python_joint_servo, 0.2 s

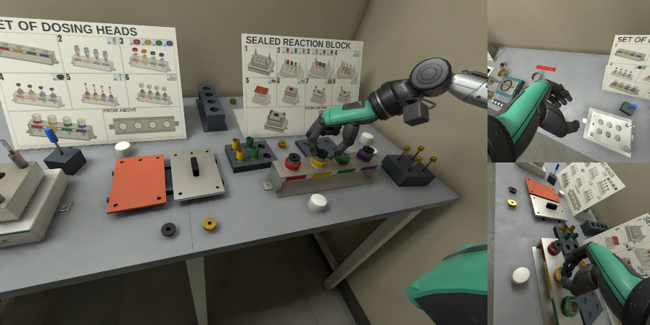R joints 69 108 -55 115 120 -55 -34, 432 -400 101, 1 1 -100, 79 61 1, 19, tips 15 31 123, 24 65 125, 6 65 125, -10 43 56, -22 42 51. L joints 129 51 -79 59 84 -98 45, 615 381 337, -5 -36 -93, -84 -48 23, 44, tips 15 -17 124, 21 -76 125, 4 -76 125, -12 -76 122, -28 -78 110. Torso joints 164. Base. Head -26 30. Camera 182 -40 391, 64 -38 -67, -43 -90 10
right.servo_j([1.207, 1.882, -0.963, 2.011, 2.094, -0.963, -0.600])
right.gripper.move(0.019)
right.move_thumb(0.015, 0.031, 0.123)
right.move_index(0.024, 0.065, 0.125)
right.move_middle(0.006, 0.065, 0.125)
right.move_ring(-0.010, 0.043, 0.056)
right.move_little(-0.022, 0.042, 0.051)
left.servo_j([2.259, 0.882, -1.378, 1.030, 1.463, -1.707, 0.787])
left.gripper.move(0.044)
left.move_thumb(0.015, -0.017, 0.124)
left.move_index(0.021, -0.076, 0.125)
left.move_middle(0.004, -0.076, 0.125)
left.move_ring(-0.012, -0.076, 0.122)
left.move_little(-0.028, -0.078, 0.110)
torso.move(0.164)
base.move(0.000, 0.000, 0.000)
head.move(-0.452, 0.525)

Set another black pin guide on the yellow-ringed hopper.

right.servo_j([1.204, 1.885, -0.971, 2.016, 2.093, -0.952, -0.603])
right.gripper.move(0.005)
right.move_thumb(0.017, 0.041, 0.121)
right.move_index(0.023, 0.059, 0.123)
right.move_middle(0.006, 0.060, 0.123)
left.move_thumb(0.015, -0.017, 0.125)
left.move_little(-0.028, -0.079, 0.110)
